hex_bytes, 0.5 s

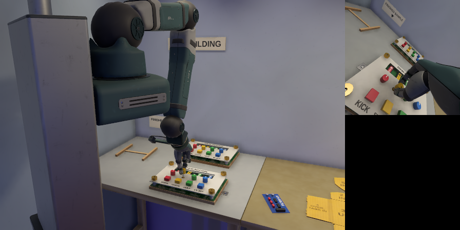R 35 481 987, 0 100 0, 46 0 89, 5, tips 15 32 124, 16 59 125, 7 45 63. Base. Camera 550, 0 26 97, 100 1 0

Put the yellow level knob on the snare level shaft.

80881D853800800800FFF800800800800800800800800800800800800
